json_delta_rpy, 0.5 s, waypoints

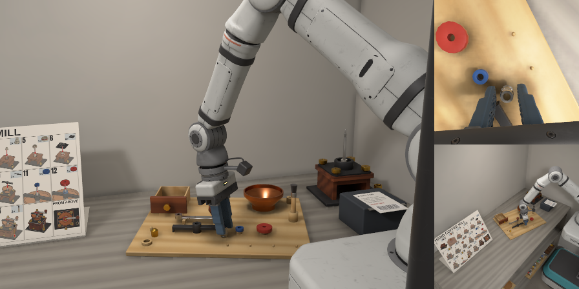R 505 218 40, -11 -12 -99, -72 69 0, 27. Base. Camera -391 449 488, 94 -23 -26, -25 -97 -3

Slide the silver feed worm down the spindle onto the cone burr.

{"arm": {"position": {"x": 0.2, "y": 0.0, "z": -1.5}, "rotation": {"roll": 0.1, "pitch": -0.1, "yaw": 0.0}, "grip": 0.11}, "base": {"forward": -0.1, "left": 0.0, "turn_left": 0.0}}
